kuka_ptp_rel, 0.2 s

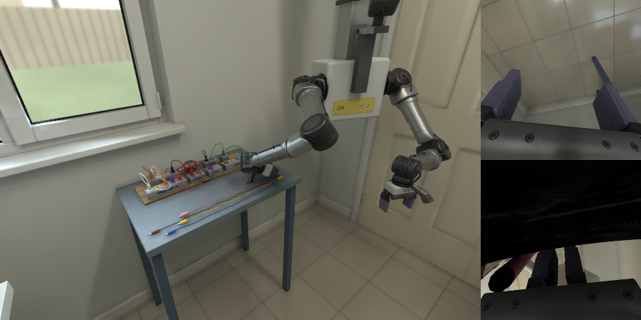R joints 80 9 130 113 -115 -90 -55, 162 -408 823, -38 76 -53, -90 -44 0, 13. L joints 40 13 -62 95 41 -102 64, 449 8 766, 0 0 -100, 0 -100 0, 94. Torso joints 313. Base. Camera 1133 -693 1371, -90 12 -43, 15 99 -5

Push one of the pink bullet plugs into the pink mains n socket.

R: PTP_REL {A1 -0.05, A2 -0.06, A3 0.08, A4 0.04, A5 0.02, A6 0.03, A7 -0.03}
R: GRIP(0.0)
